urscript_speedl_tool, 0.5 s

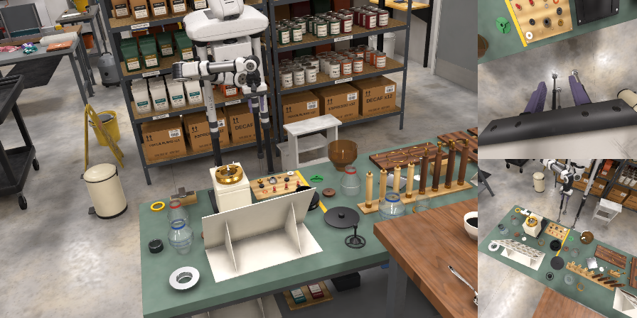R -9 780 1894, 0 100 1, -98 0 -20, 44. Base. Camera 1117, -6 48 88, 99 12 0

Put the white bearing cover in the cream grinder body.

speedl(in_tool([0.099, -0.096, 0.204, -0.01, -0.01, -0.02]), a=5)
rq_move(153)
set_base([0.000, 0.000, 0.000])
